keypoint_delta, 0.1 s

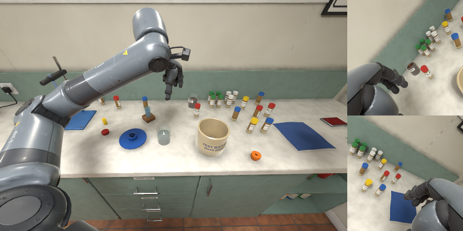R 461 168 239, 0 100 0, 36 0 93, 96, tips 17 -13 122, 29 106 123, 6 107 125, -18 107 121. L -1 234 449, 0 100 0, -36 0 -93, 88, tips 17 6 124, 28 -98 125, 6 -99 125, -13 -40 67. Head 21 39. Camera 544, 0 62 78, 100 0 0

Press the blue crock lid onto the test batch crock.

R499500500 L474518500504500509497500491t500493501i500501500m500501500r500500500
